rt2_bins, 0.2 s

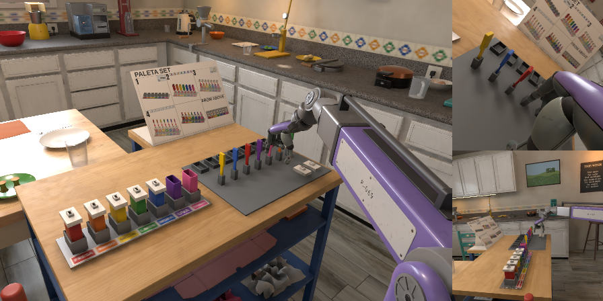R 641 -296 111, 0 1 -100, 100 3 0, 42, tips 15 5 122, 15 89 122, 6 36 86, -8 32 78, -18 32 70. Base. Camera 39 409 589, 68 -57 -46, -62 -78 4

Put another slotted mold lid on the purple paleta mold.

0 125 92 120 128 128 128 139 128 128 128 128 128 128 128 128 128 128 128 128 128 128 128 128 128 128
